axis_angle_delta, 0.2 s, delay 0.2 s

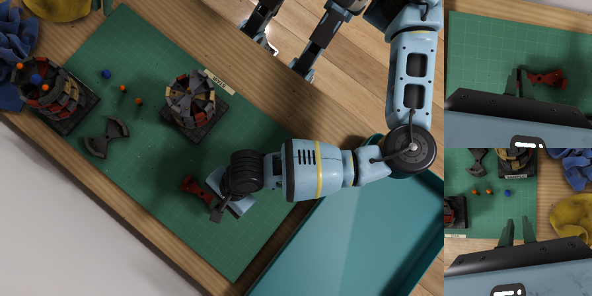R 482 -289 161, 42 8 -90, 20 -98 0, 18. L 666 206 36, 43 -5 -90, -10 -99 0, 7. Base. Camera 689 250 1080, -14 -12 -98, -63 77 -1

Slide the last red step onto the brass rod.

right position: 0.0 0.0 0.0
left position: -0.5 -2.1 6.6; rotation: 0.00 -0.01 -1.00 6.4; gripper: 0.0
base: 0.0 0.0 0.0
